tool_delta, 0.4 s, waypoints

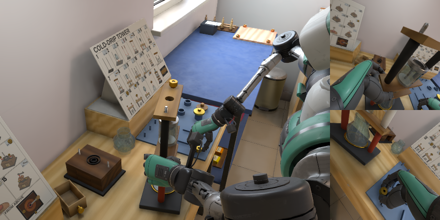R 167 759 887, 0 100 0, -100 0 5, 18, tips 16 30 124, 23 64 125, 6 62 126, -10 40 64, -21 40 57. L 19 581 631, 13 53 84, 99 0 -16, 35, tips 14 -11 124, 14 -77 125, 6 -45 62, -10 -43 56, -22 -42 51. Base. Camera 1565, 2 55 83, 100 -4 0

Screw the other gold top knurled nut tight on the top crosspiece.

R502508465500500494485t500507498i500497499m500496498r500500495l500500497 L499500501500500500485t500467493i505533490m500500500r500501500l500500500 B500500500
